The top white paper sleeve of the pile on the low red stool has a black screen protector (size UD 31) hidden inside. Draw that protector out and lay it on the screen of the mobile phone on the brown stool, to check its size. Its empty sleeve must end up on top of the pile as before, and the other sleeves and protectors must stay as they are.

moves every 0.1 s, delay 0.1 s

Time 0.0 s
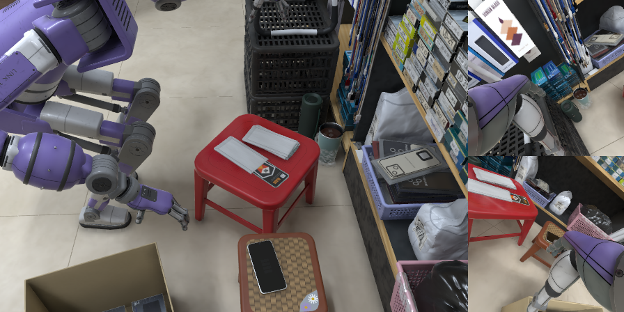C546 R454717407500600500600500504096t515488623i521606624m504606625r487607622e368628399 L530671581500600500400500496096t515512623i521394624m504394625r487393622e442658601

hold
Rt507504501i500503499m500501500
Rt537527501i501509496m500509499r500504499
Rt558557487i503525486m500522495r499513495
Rt550581467i505530479m500539482r497528485
Rt510587453i505527478m500535479r496531480
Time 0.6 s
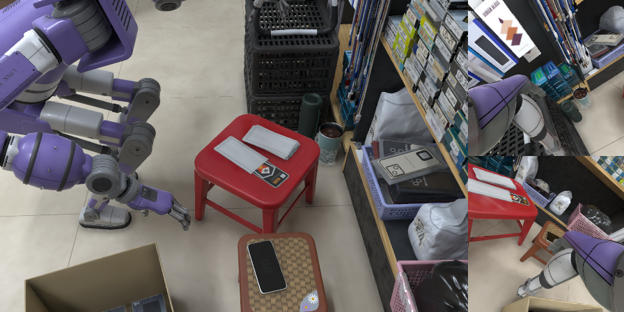C546 R454717407500600500600500504082t565526619i523622617m504623623r487616619e368628399 L530671581500600500400500496096t515512623i521394624m504394625r487393622e442658601

Rt485561464i503516485r496521484
Ri501505494
Rt487509497i501503497m501500500
Rt493498506i501492507m501475517r501488510
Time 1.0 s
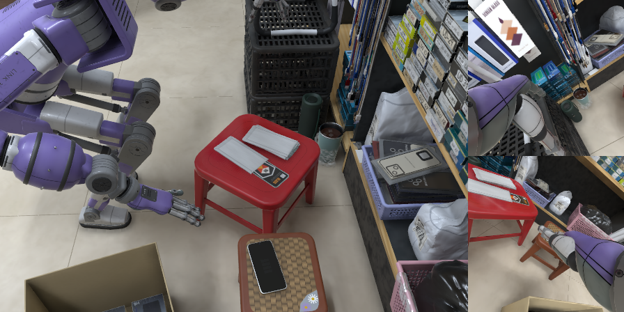C546 R454717407500600500600500504032t563599576i527641600m504651604r483642601e368628399 L530671581500600500400500496096t515512623i521394624m504394625r487393622e442658601

Rt491489513i502481515m501418517r504440521
Rt485483516i502475518m501394476r507402492
Rt479482511m501423445r506414450
Rt483488507i501490505m501471446r505458440
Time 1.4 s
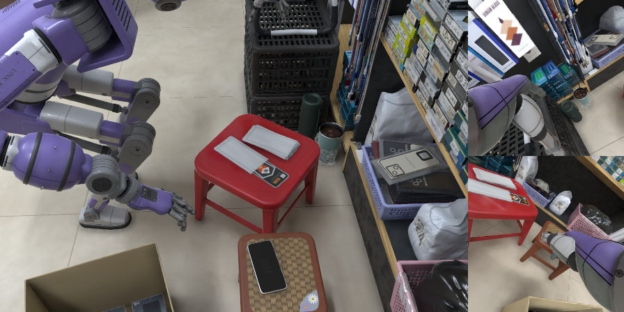C546 R454717407500600500600500504000t550591589i529623614m505569619r486579620e368628399 L530671581500600500400500496096t515512623i521394624m504394625r487393622e442658601

Rt490496499i500493503
Rt497497501m500500492
Rr500501497
R510499509500499499500t500497501 L494503491
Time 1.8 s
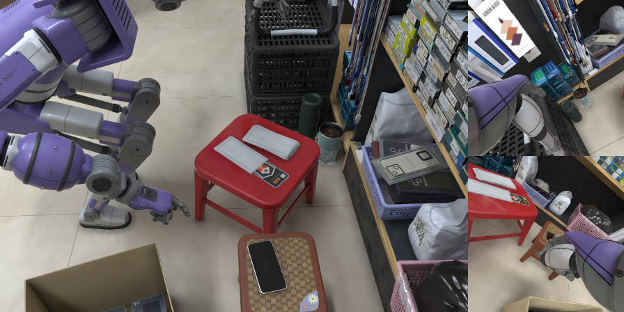C546 R454717407500600500600500504000t533581593i529611621m506540565r491537560e368628399 L530671581500600500400500496096t515512623i521394624m504394625r487393622e442658601

R525497522500498498500 L484508478
R536496530500498498500 L477511468
R538496532501498498500 L475512466
R538496533501497498500 L475512467
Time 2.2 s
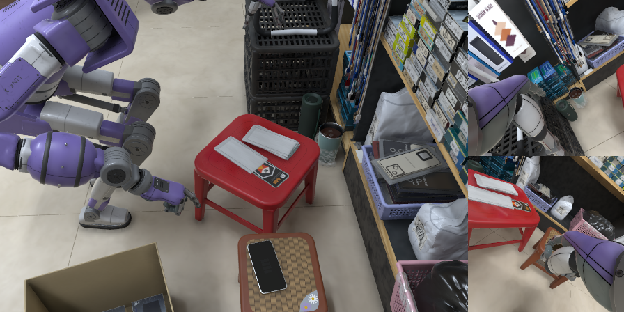C546 R463716415502600500600498506000t533578594i529610621m506540564r490538559e371638401 L524674573500600500400500496096t515512623i521394624m504394625r487393622e439661599

R538495534500497498500 L475513466
R538495533500497498500 L477513467
R538495533501497497500 L480514467
R538496533501497497500 L485517467
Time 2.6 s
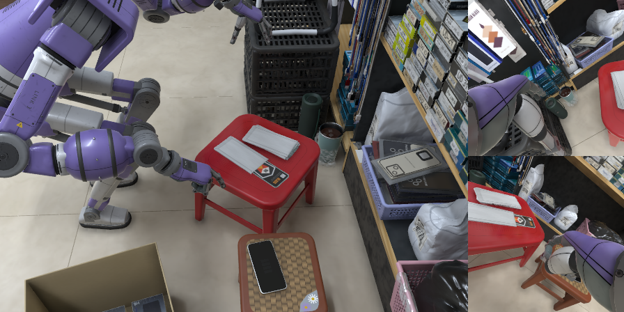C546 R480714429505600500599495510000t533578594i529610621m506540564r490538559e383655404 L513679559500600500400500496096t515512623i521394624m504394625r487393622e433667595

R537496532501498498500 L490519467
R538496532501498498500 L490520465
R538495533500497497500 L487521463
R538495533500497497500 L490515472
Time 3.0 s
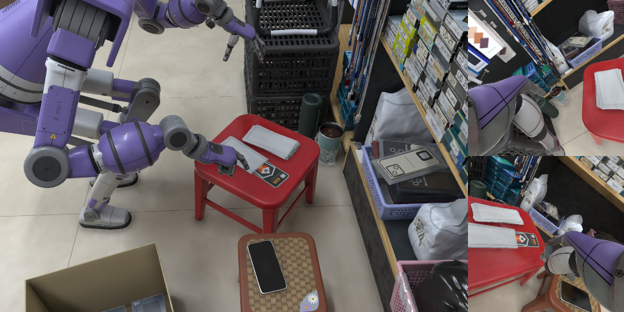C546 R496713443508600502599492513000t533578594i529610621m506540564r490538559e399668410 L508687544500600500400500496096t515512623i521394624m504394625r487393622e431672586

R538495533501497497500 L495507487
R538496533501497497500 L499502497
R538496533501497497500 L500500500
R537496532501497498500
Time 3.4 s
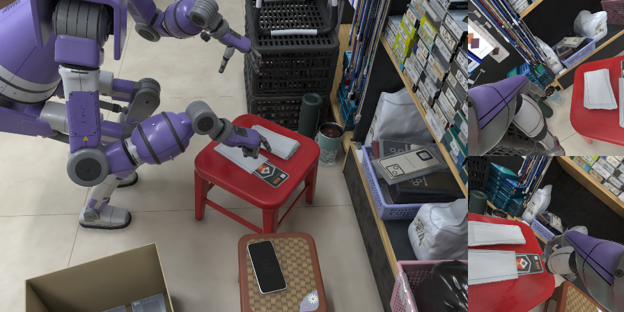C546 R513711458512599502598488518000t533578594i529610621m506540564r490538559e416677420 L505691537500600500400500496096t515512623i521394624m504394625r487393622e430675582

R537495532500497498500
R538495533500498497500
R538495533501498497500
R528497525501498498500
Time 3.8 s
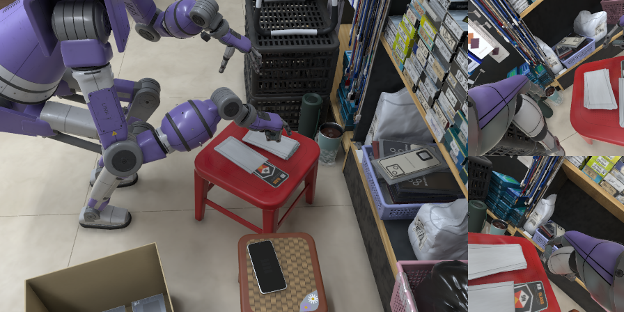C546 R531709474515599503596484522000t533578594i529610621m506540564r490538559e437680434 L505691537500600500400500496096t515512623i521394624m504394625r487393622e430675582

R512499511
hold
R500500499500500499500
hold
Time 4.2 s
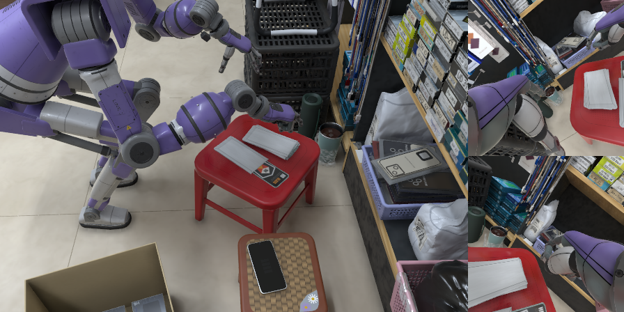C546 R537708478516599504596483523000t533578594i529610621m506540564r490538559e440680436 L505691537500600500400500496096t515512623i521394624m504394625r487393622e430675582

hold
hold
R500501500 L500501500
R500507500e499507504 L500506500e496511492
R500515500e498517507 L500515500e493523483
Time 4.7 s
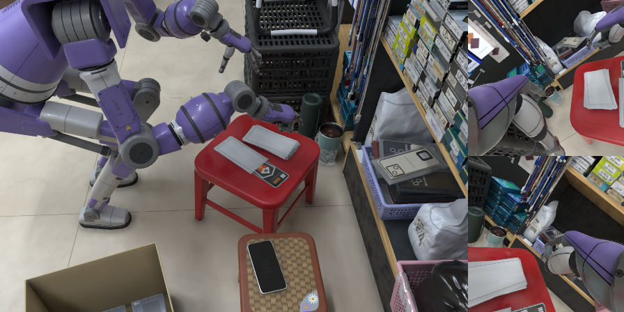C546 R537708478517598504596483523000t533578594i529610621m506540564r490538559e440680436 L505691537500600500400500496096t515512623i521394624m504394625r487393622e430675582

R500521500e497522507 L501521499e492529480
R500522500e497521507 L501523500e491527481
R500522500e497520506 L500522500e490525482
R500518500e498518505 L499518500e492522483
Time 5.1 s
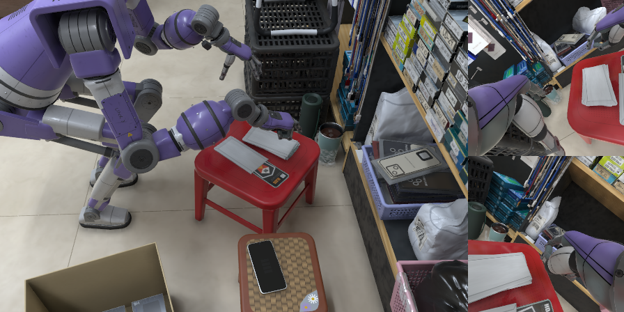C546 R537717478517598504596483523000t533578594i529610621m506540564r490538559e439688439 L506700537500600500400500496096t515512623i521394624m504394625r487393622e426686574

R500512500e498514505 L499512500e493517483
R500504500e498506504 Le495509487
hold
hold
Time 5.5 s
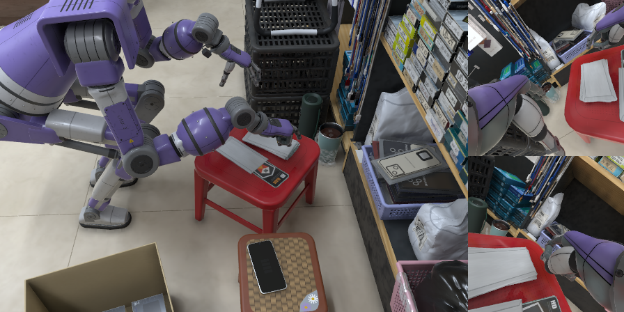C546 R537722478517598504596483523000t533578594i529610621m506540564r490538559e438693441 L505705537500600500400500496096t515512623i521394624m504394625r487393622e423693568

L500501500
hold
R501508500e502499495
R505520499e505497489
R508529498e506497492
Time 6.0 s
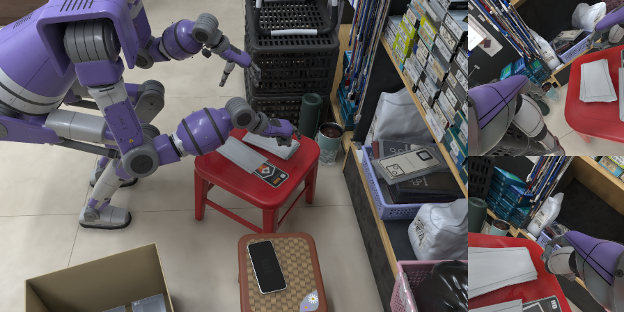C546 R537723478517598504596483523000t533578594i529610621m506540564r490538559e438693440 L505705537500600500400500496096t515512623i521394624m504394625r487393622e423693567

R508531498
R506527499
R503517500
R500510500
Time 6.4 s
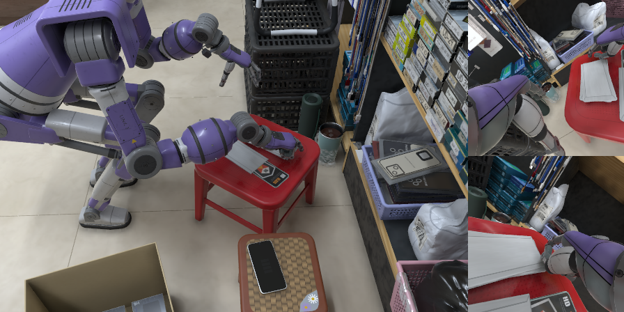C546 R540735477517599504596483523000t533578594i529610621m506540564r490538559e440692439 L505705537500600500400500496096t515512623i521394624m504394625r487393622e423693567

R500508500e501499496
R500508500e503499494
R500509499e503499494
R499510499e503499496
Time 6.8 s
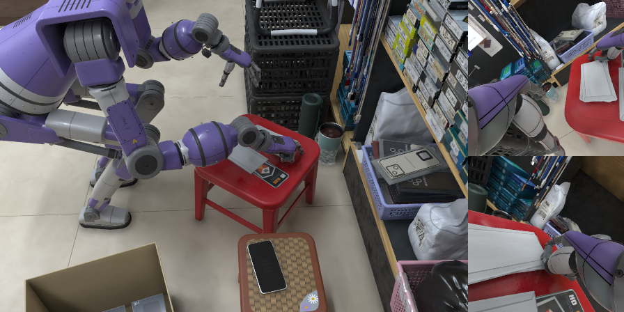C546 R540739477518598504596482523000t533578594i529611621m506540564r490538559e441692438 L505705537500600500400500496096t515512623i521394624m504394625r487393622e423693567

R499509499i499498501
R499508499499500503500
Ri499496502
hold
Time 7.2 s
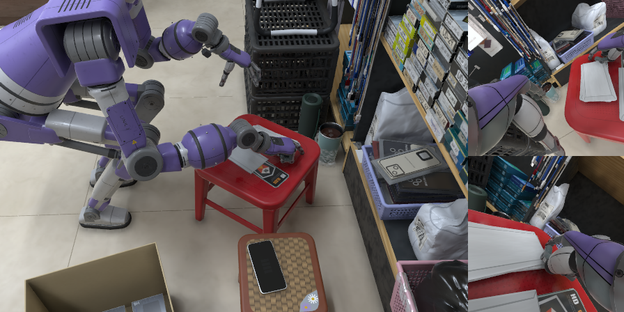C546 R540739477520598505595480523000t533578594i529612620m506540564r490538559e441692436 L505705537500600500400500496096t515512623i521394624m504394625r487393622e423693567

R500502500498500504500i499495502
R501493500497501506500
R496490503i499495502
R484493508
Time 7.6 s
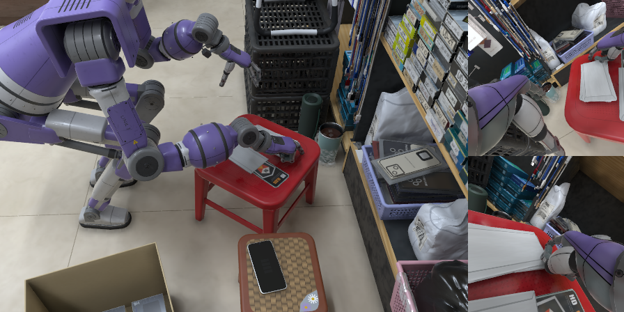C546 R541738477517598504596483523000t533578594i529610621m506540564r490538559e442692437 L505705537500600500400500496096t515512623i521394624m504394625r487393622e423693567

R480499509499500502500i500501500
R489504505i500502499
R498505501i500502499
R501504499
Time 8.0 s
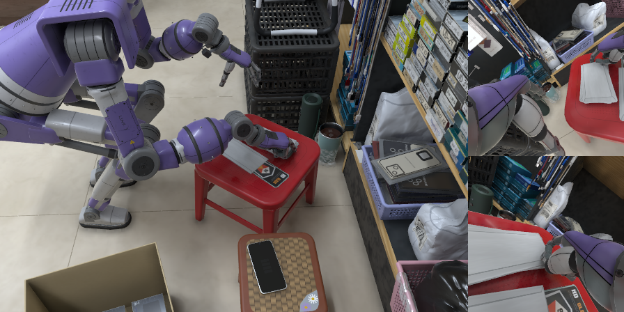C546 R535737480514599502596486523000t533578594i528610621m506540564r490538559e438693438 L505705537500600500400500496096t515512623i521394624m504394625r487393622e423693567

R502502498i501499500
R503501498
R504501498
R503501498i500498501
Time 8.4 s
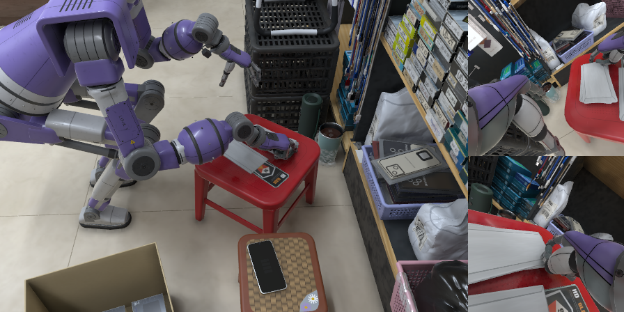C546 R536738479514599503596486523000t533578594i529611620m506540564r490538559e439693438 L505705537500600500400500496096t515512623i521394624m504394625r487393622e423693567

R502494498
R502482499
R501479500
R500488501
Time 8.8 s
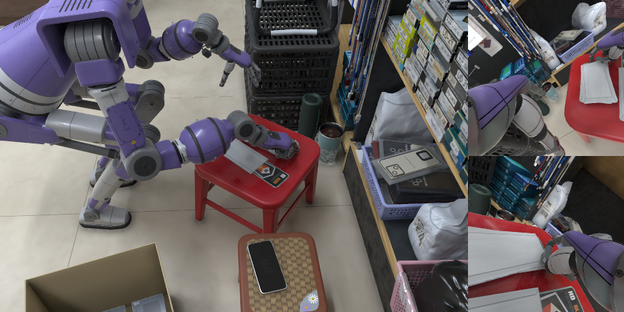C546 R537734479514599503596486523000t533578594i529609621m506540564r490538559e440692437 L505705537500600500400500496096t515512623i521394624m504394625r487393622e423693567

Ri500501500
R501499500
hold
R503504501501499499500
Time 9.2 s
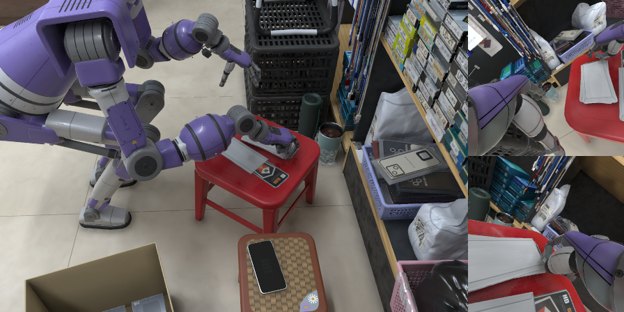C546 R537731479514599502596486523000t533578594i529610621m506540564r490538559e441692437 L505705537500600500400500496096t515512623i521394624m504394625r487393622e423693567

R508511503502499497500
R508515503
R504513502501500498500
R500508501
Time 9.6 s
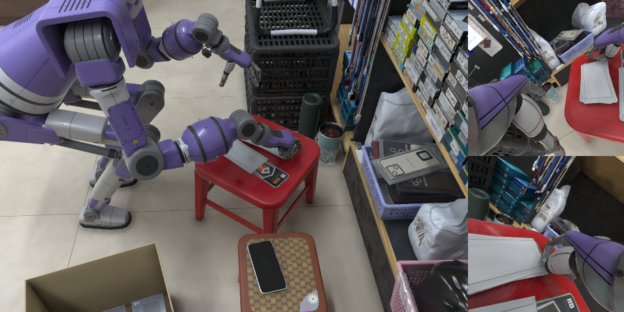C546 R539735480516599504596483524000t533578594i529610621m506540564r490538559e441692438 L505705537500600500400500496096t515512623i521394624m504394625r487393622e423693567

R497504501
R497501502
R496500502
R496500502
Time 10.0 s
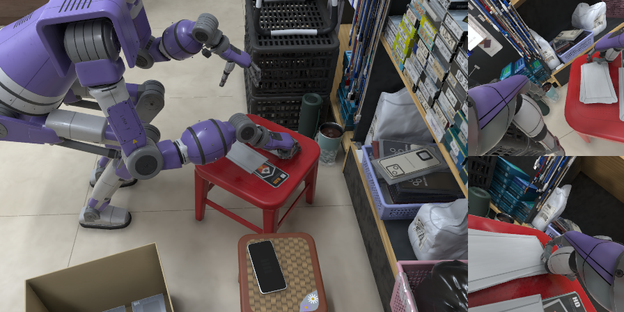C546 R539737481517598505596482523000t533578594i529610621m506540564r490538559e440692438 L505705537500600500400500496096t515512623i521394624m504394625r487393622e423693567

R496500502
R497500502
hold
R500497500
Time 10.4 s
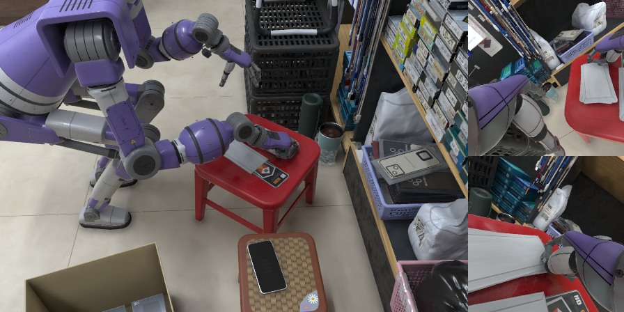C546 R537737481517598505596482523000t533578594i529610621m506540564r490538559e439693439 L505705537500600500400500496096t515512623i521394624m504394625r487393622e423693567

R501492498
R499490496
R494491497
R493493498
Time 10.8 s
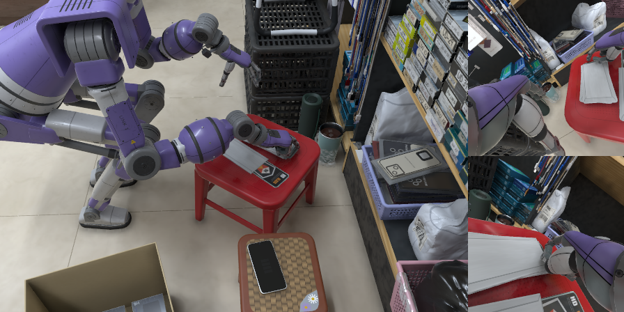C546 R537734481517598505596482523000t533578594i529610621m506540564r490538559e439693438 L505705537500600500400500496096t515512623i521394624m504394625r487393622e423693567

R496497499
R499500500
hold
hold
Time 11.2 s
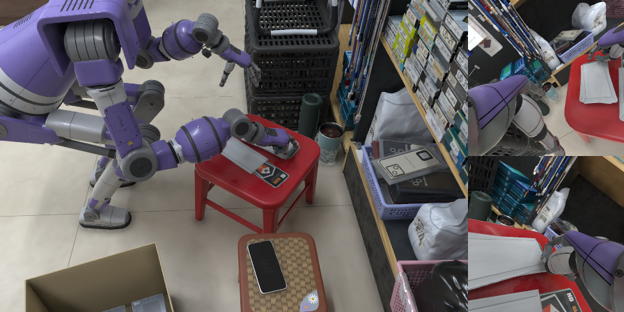C546 R535733480517598505596482523000t533578594i529610621m506540564r490538559e437693437 L505705537500600500400500496096t515512623i521394624m504394625r487393622e423693567

R508505501499500501500
R515510501
R512512500
R504511500
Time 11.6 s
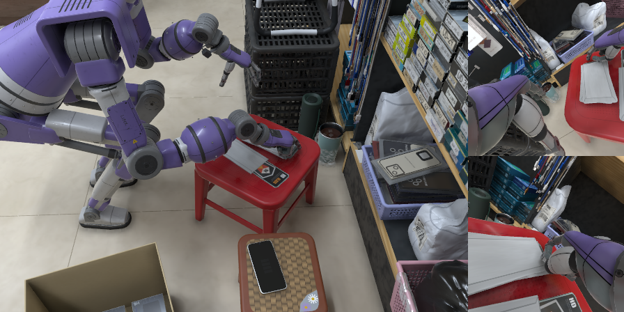C546 R539736480516599504596483524000t533578594i529610621m506540564r490538559e441692438 L505705537500600500400500496096t515512623i521394624m504394625r487393622e423693567

R500507501
R497503502
R496501502
R496500503
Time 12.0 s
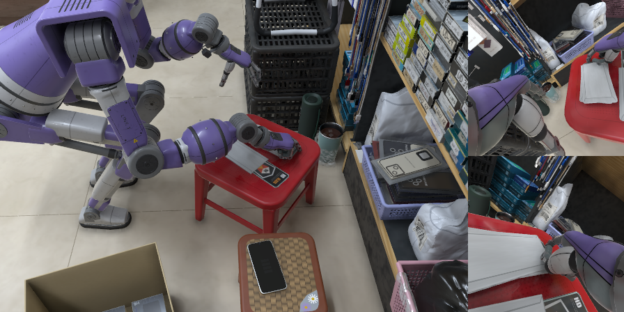C546 R539738481517599504596483524000t533578594i529611621m506540564r490538559e441692439 L505705537500600500400500496096t515512623i521394624m504394625r487393622e423693567

R496500503
R496500502
hold
R499498500i500498500
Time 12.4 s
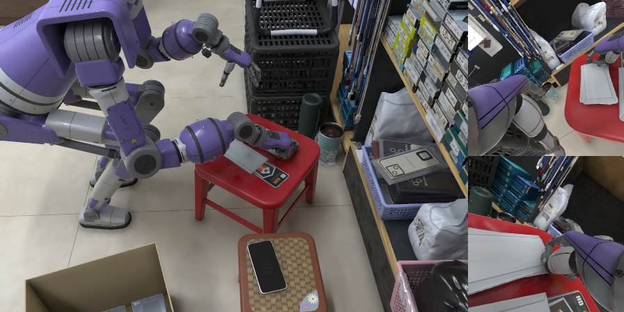C546 R537738482517599504596483523000t533578594i529611621m506540564r490538559e439693440 L505705537500600500400500496096t515512623i521394624m504394625r487393622e423693567

R500493500
R500489499
R496488497i500501500
R491491496
